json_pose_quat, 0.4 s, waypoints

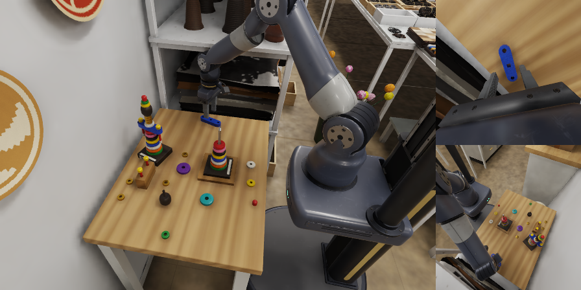R 494 -273 55, -1 0 -100, 31 95 0, 49. Base. Camera 310 577 677, 12 -72 -68, -98 -19 2
{"arm": {"position": [0.494, -0.273, 0.055], "rotation": [0.003, -0.158, -0.987, 0.001], "gripper": 0.049}, "base": [0.000, 0.000, 0.000]}

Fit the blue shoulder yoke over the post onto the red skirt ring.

{"arm": {"position": [0.490, -0.270, 0.015], "rotation": [-0.001, -0.169, -0.986, 0.001], "gripper": 0.043}}
